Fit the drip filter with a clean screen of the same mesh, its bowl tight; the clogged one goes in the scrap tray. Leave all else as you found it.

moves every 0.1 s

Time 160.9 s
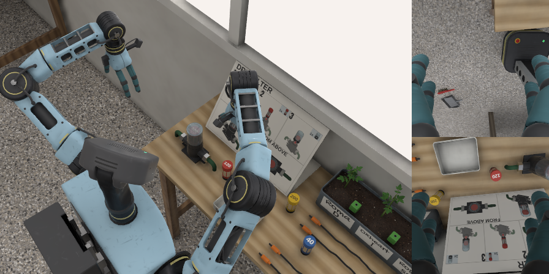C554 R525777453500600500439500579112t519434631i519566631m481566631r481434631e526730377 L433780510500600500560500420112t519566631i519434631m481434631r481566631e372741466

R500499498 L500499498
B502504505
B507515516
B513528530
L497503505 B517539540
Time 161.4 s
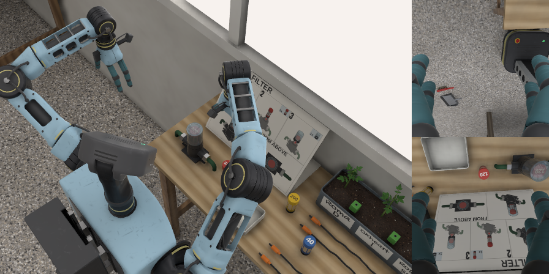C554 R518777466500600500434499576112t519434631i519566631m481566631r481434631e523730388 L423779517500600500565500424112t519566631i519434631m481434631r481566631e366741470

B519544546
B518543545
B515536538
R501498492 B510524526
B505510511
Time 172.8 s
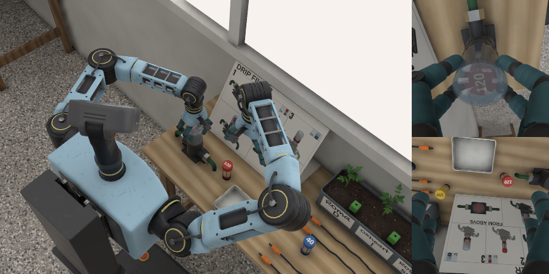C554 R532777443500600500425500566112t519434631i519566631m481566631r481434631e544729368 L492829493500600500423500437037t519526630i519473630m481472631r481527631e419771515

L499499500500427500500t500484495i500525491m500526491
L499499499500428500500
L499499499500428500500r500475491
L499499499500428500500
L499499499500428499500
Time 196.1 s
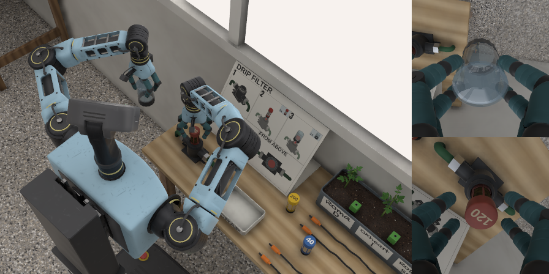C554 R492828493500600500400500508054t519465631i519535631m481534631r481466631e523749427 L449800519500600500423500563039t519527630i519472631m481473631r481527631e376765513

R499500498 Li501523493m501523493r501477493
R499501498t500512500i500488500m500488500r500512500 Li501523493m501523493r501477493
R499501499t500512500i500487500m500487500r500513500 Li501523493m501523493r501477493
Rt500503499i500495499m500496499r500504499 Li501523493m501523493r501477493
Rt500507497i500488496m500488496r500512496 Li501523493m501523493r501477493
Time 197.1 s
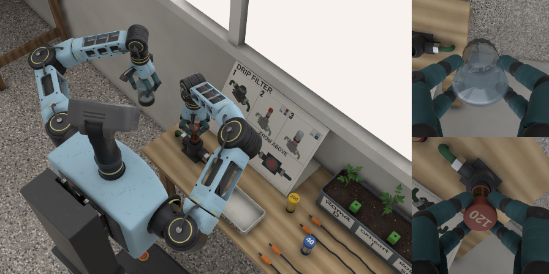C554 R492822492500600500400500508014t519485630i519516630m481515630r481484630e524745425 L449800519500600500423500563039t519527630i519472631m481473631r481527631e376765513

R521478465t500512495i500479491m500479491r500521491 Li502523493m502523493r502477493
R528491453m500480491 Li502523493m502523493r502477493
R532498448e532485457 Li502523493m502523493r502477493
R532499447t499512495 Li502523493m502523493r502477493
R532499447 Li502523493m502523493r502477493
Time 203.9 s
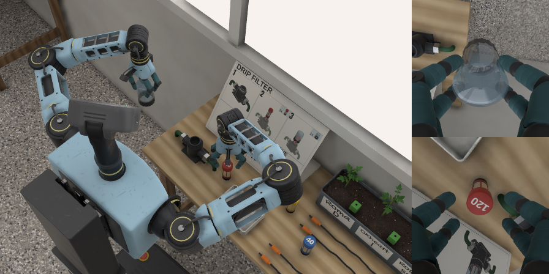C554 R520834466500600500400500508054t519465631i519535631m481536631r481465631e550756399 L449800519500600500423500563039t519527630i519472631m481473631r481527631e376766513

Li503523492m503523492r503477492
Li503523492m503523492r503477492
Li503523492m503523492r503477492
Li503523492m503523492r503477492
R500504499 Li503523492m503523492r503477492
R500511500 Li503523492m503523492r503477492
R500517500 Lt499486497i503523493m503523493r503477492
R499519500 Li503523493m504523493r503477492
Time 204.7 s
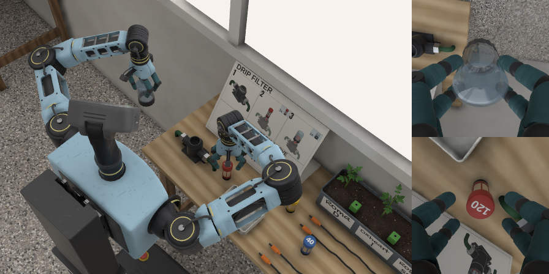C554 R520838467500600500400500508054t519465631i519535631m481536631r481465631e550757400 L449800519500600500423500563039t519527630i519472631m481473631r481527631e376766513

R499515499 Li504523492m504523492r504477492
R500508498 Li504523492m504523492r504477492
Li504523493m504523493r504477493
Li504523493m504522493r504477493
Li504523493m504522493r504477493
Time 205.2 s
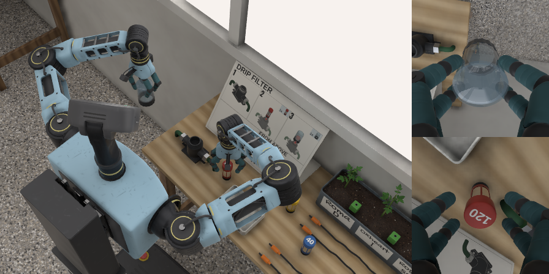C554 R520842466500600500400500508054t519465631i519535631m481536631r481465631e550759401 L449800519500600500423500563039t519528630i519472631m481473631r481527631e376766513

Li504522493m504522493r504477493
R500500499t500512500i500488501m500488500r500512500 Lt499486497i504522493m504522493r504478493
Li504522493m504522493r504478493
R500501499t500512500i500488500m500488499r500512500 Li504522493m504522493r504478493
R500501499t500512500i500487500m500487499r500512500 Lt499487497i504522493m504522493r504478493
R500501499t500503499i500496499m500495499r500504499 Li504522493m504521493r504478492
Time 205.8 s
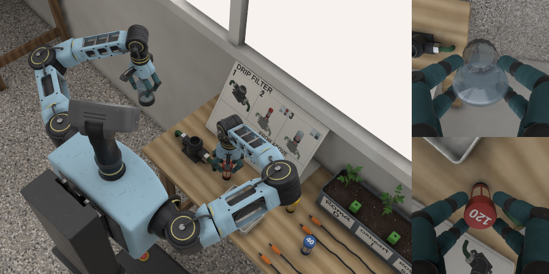C554 R520842467500600500400500508022t519481631i519520631m481520631r481480631e550760401 L449800519500600500423500563039t518528631i519472631m481473631r481527631e376766513

Rt500507498i500488497m500488497r500511497 Li504522494m504521494r504478493
R500495499t500504500i500496500m500495500r500504500 Li504522494m504521494r504478493
R500488499t500503501i500501501m500500501r500498501 Li504522493m504522493r504478493
R498476500t500503499i500494498m500495498r500506498 Li504522493m504522493r504478493
R496464502t500508496i500484493m500485494r500515494e497482498 Li504522493m504522493r504478493
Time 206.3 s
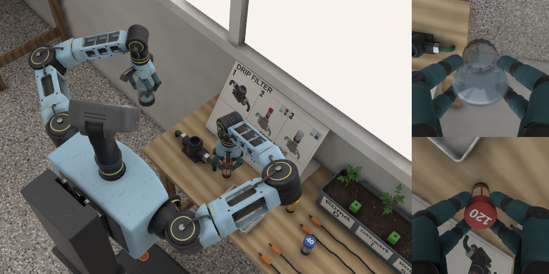C554 R520837467500600500400500508017t519483631i519517631m481517631r481483631e550758401 L449800519500600500423500563039t518528631i519472631m481472631r481527631e376766513

R491455507r500514494 Li504522493m504521493r504478493
R484453514t500509496i500484493m500484493r500515494 Li504522493m504521493r504478493
R475459522t500510496i500483493m500483493r500517493 Li504522493m504521493r504479493
R467468529t500511495i500481491m500481491r500519492 Li504522493m504521493r504479493
R462479535 Li504522493m504521493r504479493
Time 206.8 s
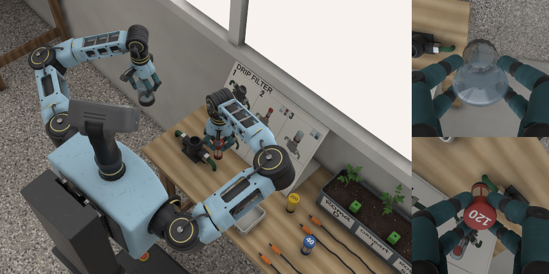C554 R510819476500600500400500508014t519485630i519515630m481515630r481484630e544750406 L449800519500600500423500563039t518528631i519472631m481472631r481527631e376766513

R459489537 Li504522493m504521493r504478493
R458496537 Li504522493m504521493r504478493
R461501535 Li504522493m504521493r504478493
R467505528 Li504522493m504521493r504478493
R478510518 Li504522493m504521493r504478493
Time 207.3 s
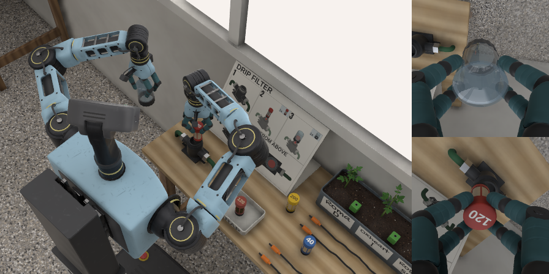C554 R493818492500600499400500508013t519485629i519515630m481515630r481484630e529752424 L449800519500600500423500563039t518528631i519472631m481472631r481527631e376766513

R488510509 Li504522493m504521493r504478493
R496507503 Li504522493m504521494r504478493
Li504522493m504521494r504478493
Li503522493m504521493r503478493
Li503522493m504521493r503478493
Li503522493m503521493r503478493
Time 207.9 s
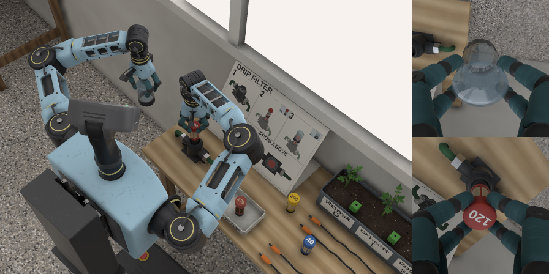C554 R491821493500600500400500508013t519485629i519515630m481515630r481484630e526753426 L449800519500600500423500563039t518528631i519472631m481472631r481527631e376766513

R500501499 Li503522493m503521494r503478493
R501502500 Li503522493m503521494r503478493
R501506500 Li503522493m503521493r503478493
R500511499 Li503522493m503521493r503478493
R500515499 Li503522493m503521493r503478493
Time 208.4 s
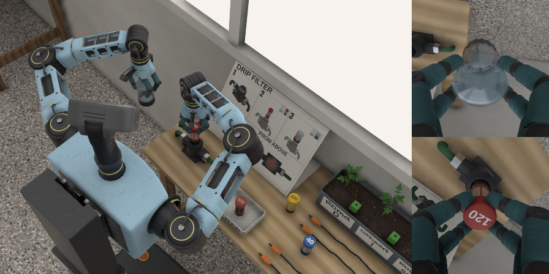C554 R492824494500600500400500508013t519485629i519515630m481515630r481484630e526754427 L449800519500600500423500563039t518528631i519472631m481472631r481527631e376766513

R500517498 Li503522493m503521494r503478493
R500515498 Li503522493m503521494r503478493
R500510498 Li503522493m503521494r503478493
R500505499 Li503522493m503521493r503478493
R500502499 Li503522493m503521493r503479493
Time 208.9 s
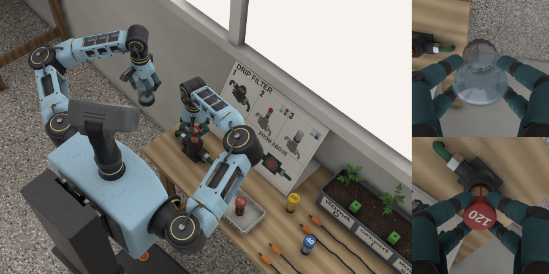C554 R492829494500600500400500508013t519485629i519515630m481515630r481484630e526757427 L449800519500600500423500563039t518528631i519472631m481472631r481527631e376766513

Li503522493m503521493r503479493
R500502499 Li503522493m503521494r503478493
Li503522493m503521494r503478493
Li503522493m503521494r503478493
Rt499505498i501490496m501490496r501510496 Li503522493m503521493r503478493
R500501499t500500501i500501500m500501500r500501500 L501499498i503522493m503521493r503478493
Rt500498500i500502500m500502500r500498500 L502499498i503522493m503521493r503479493
R500500499t500496500i500504500m500504500r500496500 Li503522493m503521494r503479493
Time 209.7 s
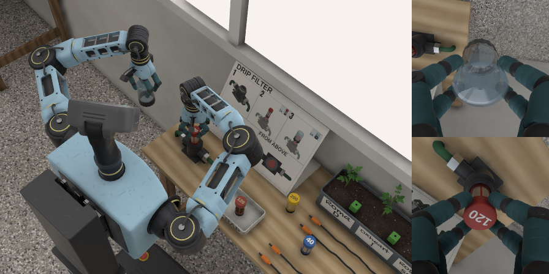C554 R492829494500600500400500508017t519483630i519517630m481517630r481482630e526757427 L449800519500600500423500563039t518528631i519472631m481472631r481527631e376766513

R500496499t500489500i500511500m500511500r500488500 L502499498i503522493m503521494r503478493
R500487498t499482501i500518501m500518501r500483501 Li503522493m503521494r503478493
R502475495t499487501i500515501m500515501 L504498496i503522493m503521493r503478493e503496501
R506463490t499494501i500508501m500508501r500493501 L509498492i503522493m503521493r503478493
R514463480r500498500 L520498486i503522493m503521494r503479493
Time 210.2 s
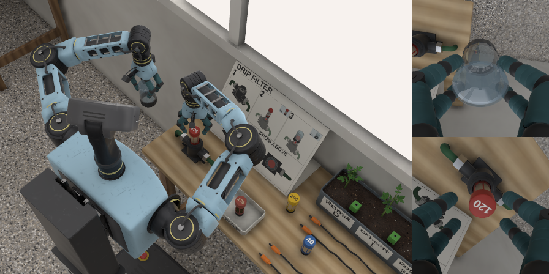C554 R493819492500600500400500508050t518467631i519533631m481533631r481467631e528753425 L452800517500600500423500563039t518528631i519472631m481472631r481527631e377765514

R525473468 L533499479i503522493m503521494r503479493
R533484458 L543498473i503522493m503521494r503478493
R537491453 L550498468i503522493m503521493r503478493
R537493451 L552498467i503522493m503521493r503478493
R537494450 L552498467i503522493m503521494r503479493
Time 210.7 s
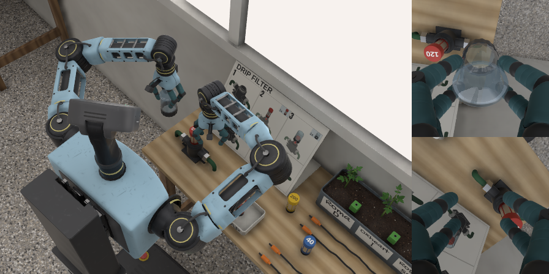C554 R508813474500600501400500508050t518467631i519533631m481533631r481467631e542747409 L472799505499600500423499563039t518528631i519472631m481472631r481527631e397763517

R537494450e526496449 L551500467i503522493m503521494r503479493e554492496
R537494450e522498447 L550504468i503522493m503521494r503478493
R536494452e518501448 L543511472i503522493m503521493r503478493
R534494455e515504450 L530520480i503522493m503521493r503479493
R528495462e511505457 L517527488i503522493m503521494r503479493
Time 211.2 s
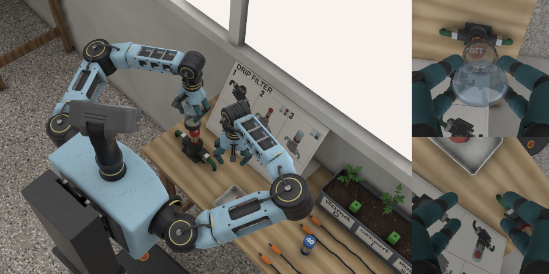C554 R524810453500600501400500508050t518467631i519533631m481533631r481467631e552747384 L491804494499600500423499563039t518528631i519472631m481472631r481527631e418761515

R520496471 L506532495i503522493m503521494r503479493
R512498482 L501535499i503522493m503521494r503478493
R506499491 L499539500i503522493m503521494r503478493
L498538500i503522493m503521494r503478493
R500500499 L498534500i503522493m503521493r503479493
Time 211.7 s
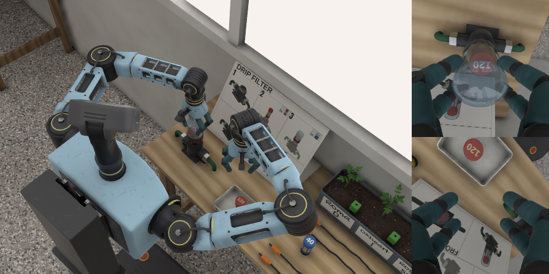C554 R529810447500600500400500508050t518467631i519533631m481533631r481467631e554748375 L492821493499600500423499563039t518528631i519472631m481472631r481527631e419768515

L498526500i503522493m503521493r503479493
L499519499i503522493m503521494r503479493
L499512499i503522493m503521494r503478493
Li503522493m503521494r503478493
Li503522493m503521494r503478493
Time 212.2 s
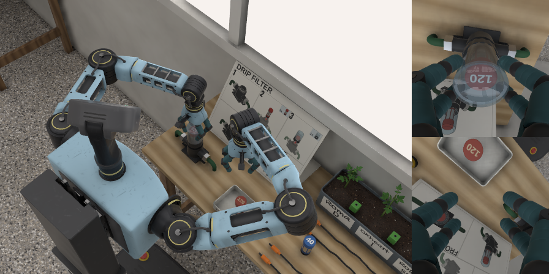C554 R528810447500600500400500508050t518467631i519533631m481533631r481467631e554748375 L492828493499600500423500563039t518528631i519473631m481473631r481528631e419772515

Lt500486496i503521493m503521493r503477492
Li503522493m503521493r503477492
Li503522493m503521493r503477492
L500500499500507499500t499485496i503522493m503522493r503476492
L500500499500520499500t499484496i503523492m503522493r503475492
L500500499500538500500i503524492m503523493r503475492
L500500499500555500500i503524492m503523493r503475492
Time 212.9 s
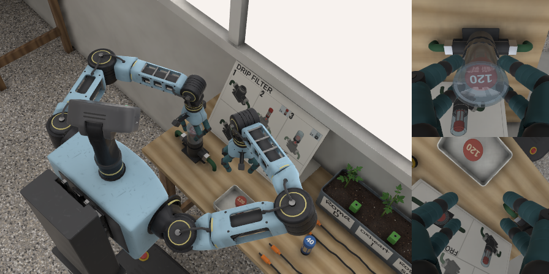C554 R528810447500600500400500508050t518467631i519533631m481533631r481467631e554748375 L492828493500600500438500578039t518528630i519473631m481473631r481528631e419772515

L500500499500566500500i503523492m503523493r503475492
L500500499500571500500t499485496i503523492m503522493r503476492
L500500499500572500500i503523492m503522493r503476492
L500500499500573500500i503523492m503522493r503476492
L500500499500573500500i503523492m503523493r503476492
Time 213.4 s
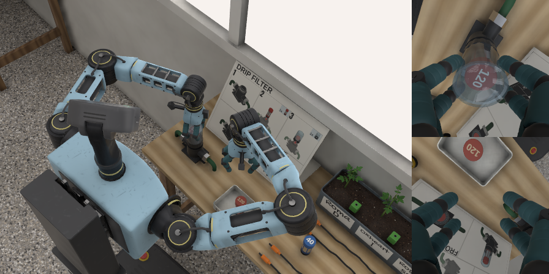C554 R528810447500600500400500508050t518467631i519533631m481533631r481467631e554748375 L492828493500600500528500596039t518528630i519473631m481473631r481528631e419772515

L500500499501573500500i503524492m503523493r503476492
L500500499501573499500i503524492m503523493r503476492
L500500499500573500500t500485496i503524492m503523492r503476492e501496500
L501500499500573500500i503524492m503523492r503476492
L501500499500572500500i503524492m503523493r503476492
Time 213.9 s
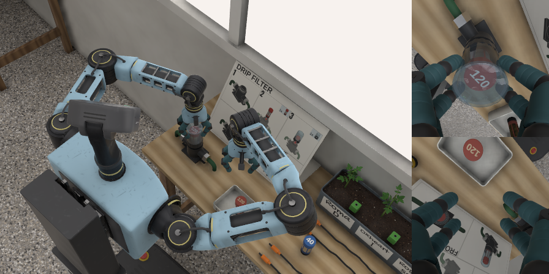C554 R528810447500600500400500508050t518467631i519533631m481533631r481467631e554748375 L492828493500600500600500504039t519528630i519472631m481473631r481527631e419771515

L500500499500572499500i503524492m503523492r503476492
L500500499500572499500i503524492m503523492r503476492
L500500499500572500500i503524492m503523492r503476492
L500500499500572500500i503524492m503523492r503476492
L501500499500572500500i503524492m503523492r503476492
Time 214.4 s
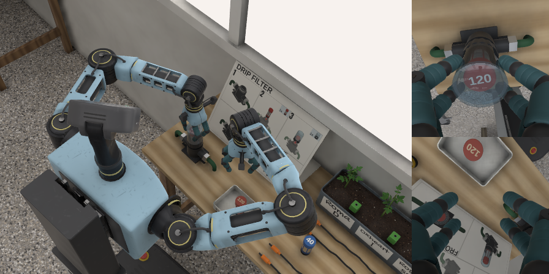C554 R529810447500600500400500508050t518467631i519533631m481533631r481467631e554748375 L492828493500600500557500418039t519527630i519472631m481472631r481527630e419772515

L501500499500572499500i503524492m503523492r503476492
L500500499500572499500i503524492m503523492r503476492
L500500499500572500500i503524492m503523492r503476492e501496500
L501500499500572500500i503524492m503523492r503476492
L501500499500572500500i503524492m503523492r503476492
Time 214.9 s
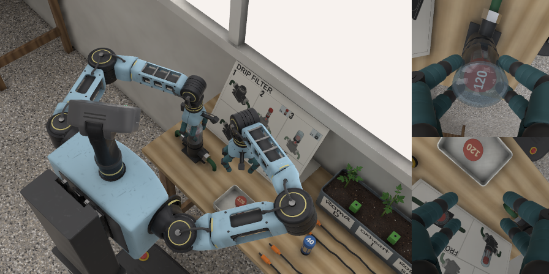C554 R529810447500600500400500508050t518467631i519533631m481533631r481467631e554748375 L492828493500600500441500419039t519527630i519472631m481473631r481527630e419771515

L501500499500572500500i503524492m503523492r503476492
L501500499500572500500i503524492m503523493r503476492
L500500499500559500500i503524492m503523493r503476492
L500499499500535500500i503524492m503523493r503476492
Li503524492m503523493r503476492
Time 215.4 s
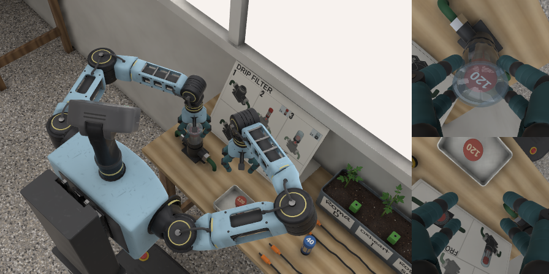C554 R528810447500600500400500508050t518467631i519533631m481533631r481467631e554748375 L492828493500600500400500497039t519528630i519473631m481473631r481527630e419771516

Li503524492m503523493r503476492
Li503524492m503523493r503476492
Li503524492m503523493r503476492
Lt499492498i502513497m502512497r502487497
L500500498500498500500t501500500i500499500m500501500r500499500
L500500498500489500500t500502500i500498500m500498500r500502500
L500500499500477500500t500504500i500496500m500496500r500504500
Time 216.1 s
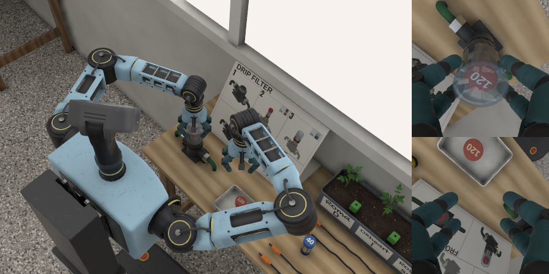C554 R529810447500600500400500508050t518467631i519533631m481533631r481467631e554748375 L492828493500600500400500500042t519529630i519471631m481471631r481530631e419771515

L500500499500460500500t500504500i500496500m500496500r500504500
L500499499500445500500t500503500
L500499499500434500500t500501500m500498500
L499499499500429500500
L499500499500428500500i500499500m500498500e501497500
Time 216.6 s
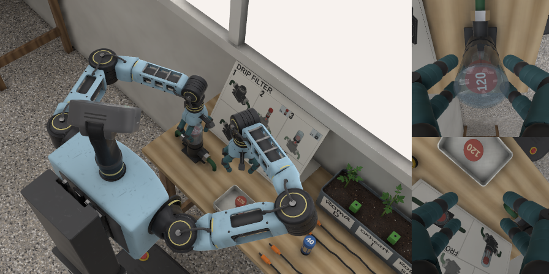C554 R529810447500600500400500508050t518467631i519533631m481533631r481467631e554748375 L492828493500600500433499426049t519533630i519467631m481468631r481533631e419772515

L498500500500428500500i500499500r500501500
L499500500501428500500t500501500
L499499500501428500500i500499500
L499499499501428499500
L499499499500428499500t500501500
